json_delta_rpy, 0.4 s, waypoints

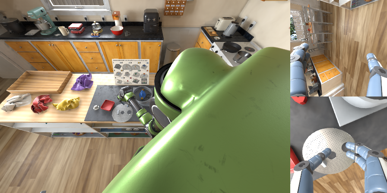R 502 -324 94, -13 -4 -99, -95 -28 13, 33, tips 0 -25 145, 12 25 146, -12 25 146. L 407 408 266, 71 41 -57, -49 -28 -82, 126, tips 0 75 145, 12 -74 147, -12 -74 147. Base. Head -54 56. Camera 74 -58 922, 33 -45 -83, -81 -59 0

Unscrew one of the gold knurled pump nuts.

{"right": {"position": {"x": -48.8, "y": -118.1, "z": 25.8}, "rotation": {"roll": 1.3, "pitch": -5.3, "yaw": -28.8}, "thumb": {"thumb_x": 0.0, "thumb_y": 0.5, "thumb_z": 0.5}, "index": {"index_x": 0.0, "index_y": -0.6, "index_z": -0.8}, "middle": {"middle_x": 0.0, "middle_y": -0.7, "middle_z": -0.1}}, "left": {"position": {"x": 0.1, "y": 0.1, "z": 0.0}}}
